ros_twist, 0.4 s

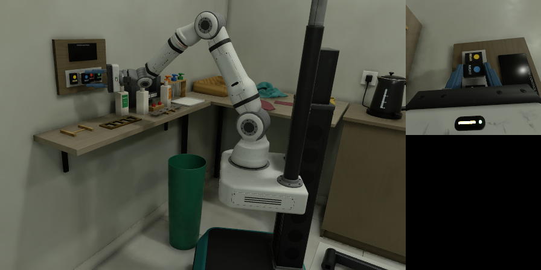R 733 -70 994, 91 42 -2, 2 0 100, 43. Base. Camera 179 1183 1231, 6 -94 -33, -100 -8 6

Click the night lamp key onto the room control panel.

twist: {linear: {x: 0.008, y: -0.003, z: 0.000}, angular: {x: 0.00, y: 0.00, z: 0.00}}
gripper: {position: 0.032}
cmd_vel: {linear: {x: 0.000, y: 0.000}, angular: {z: 0.000}}
